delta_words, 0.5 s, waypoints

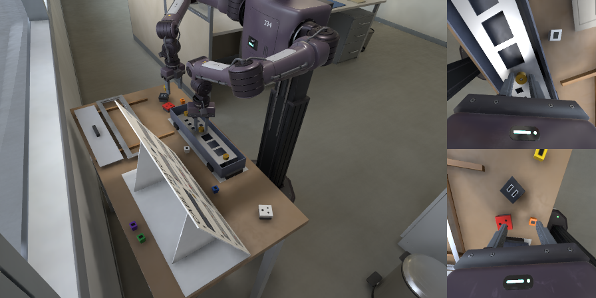R -197 737 1196, 0 100 1, 68 0 73, 62. L -51 769 944, 0 100 0, -100 0 -8, 31. Base. Camera 830, 4 69 73, 100 -6 0

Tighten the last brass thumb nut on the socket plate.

R right 0 L right 0 ccw 63 B500500500
